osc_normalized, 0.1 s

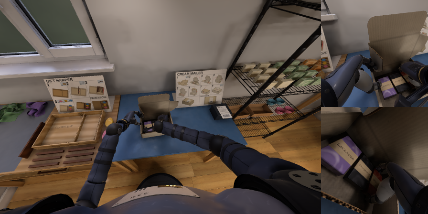R 524 -71 18, 5 -33 -94, 100 7 2, 76, tips 12 1 124, 21 92 125, 5 93 125, -10 43 56, -22 42 51. L 511 96 130, 18 -53 -83, -98 -10 -14, 36, tips 15 -21 124, 24 -70 125, 6 -72 125, -10 -40 66, -21 -39 59. Base. Head -5 52. Camera 121 -6 755, 61 -5 -79, -9 -100 0

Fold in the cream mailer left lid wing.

[0.000, 0.000, 0.000, 0.000, 0.000, 0.000, -0.29, 0.000, 0.000, 0.000, 0.000, 0.000, 0.000, 0.000, 0.000, 0.000, 0.000, 0.000, 0.000, 0.000, 0.000, 0.000, 0.030, -0.049, -0.005, -0.002, -0.052, 0.060, 0.25, 0.000, 0.000, 0.000, 0.000, 0.000, 0.000, 0.000, 0.000, 0.000, 0.000, 0.000, 0.000, 0.000, 0.000, 0.000, 0.000, 0.000, 0.000, 0.000, 0.000]
